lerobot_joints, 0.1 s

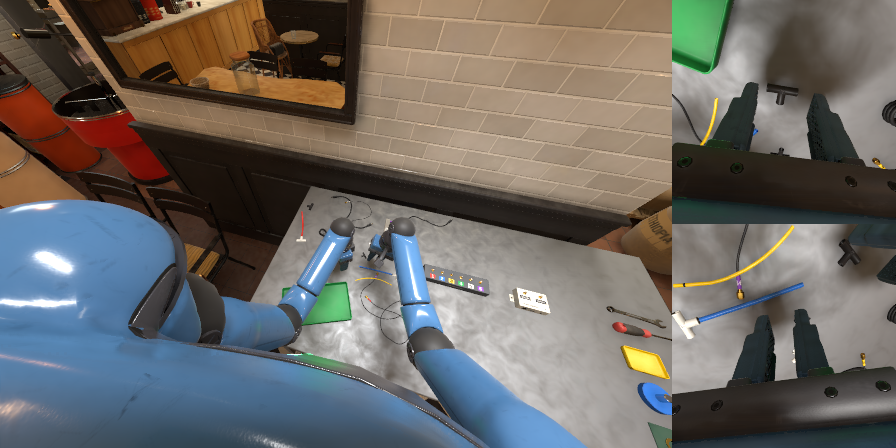R joints -25 24 76 14 -95 23, 529 50 88, -2 25 -97, -5 97 25, 22. L joints -7 9 93 0 -102 -40, 486 167 53, 0 0 -100, 73 68 0, 48. Torso joints 817. Base. Camera 99 28 855, 55 23 -80, 38 -92 0
{"right_j1.pos": -24.8, "right_j2.pos": 23.8, "right_j3.pos": 76.4, "right_j4.pos": 13.6, "right_j5.pos": -95.0, "right_j6.pos": 23.4, "right_grip.pos": 23, "left_j1.pos": -6.8, "left_j2.pos": 8.5, "left_j3.pos": 93.1, "left_j4.pos": 0.1, "left_j5.pos": -101.8, "left_j6.pos": -40.3, "left_grip.pos": 51, "t1.pos": 817.4, "forward.pos": 0.0, "left.pos": 0.0, "turn_left.pos": 0.0}

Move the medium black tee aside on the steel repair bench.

{"right_j1.pos": -24.8, "right_j2.pos": 23.8, "right_j3.pos": 76.4, "right_j4.pos": 13.6, "right_j5.pos": -95.0, "right_j6.pos": 23.4, "right_grip.pos": 23, "left_j1.pos": -6.9, "left_j2.pos": 8.4, "left_j3.pos": 91.9, "left_j4.pos": 0.1, "left_j5.pos": -100.4, "left_j6.pos": -40.2, "left_grip.pos": 51, "t1.pos": 817.3, "forward.pos": 0.0, "left.pos": 0.2, "turn_left.pos": 0.0}
